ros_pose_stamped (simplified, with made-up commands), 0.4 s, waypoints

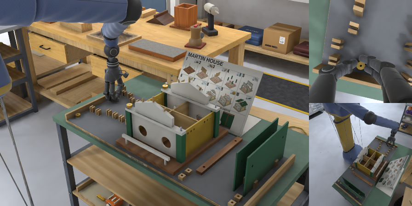R 779 131 34, -1 0 -100, -95 -31 1, 9, tips 0 -19 176, 15 5 175, -15 21 178. Base. Camera -241 -1312 968, 58 65 -49, 73 -68 -3
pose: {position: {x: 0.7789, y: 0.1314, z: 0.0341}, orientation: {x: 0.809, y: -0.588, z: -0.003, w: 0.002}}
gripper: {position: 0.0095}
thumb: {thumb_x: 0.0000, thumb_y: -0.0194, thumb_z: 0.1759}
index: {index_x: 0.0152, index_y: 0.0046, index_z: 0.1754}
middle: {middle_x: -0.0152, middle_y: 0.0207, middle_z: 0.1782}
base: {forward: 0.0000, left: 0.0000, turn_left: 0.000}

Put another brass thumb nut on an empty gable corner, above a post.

pose: {position: {x: 0.7790, y: 0.1314, z: 0.0333}, orientation: {x: 0.809, y: -0.588, z: -0.003, w: 0.002}}
gripper: {position: 0.0130}
thumb: {thumb_x: 0.0000, thumb_y: -0.0219, thumb_z: 0.1760}
index: {index_x: 0.0152, index_y: 0.0075, index_z: 0.1753}
middle: {middle_x: -0.0152, middle_y: 0.0227, middle_z: 0.1782}
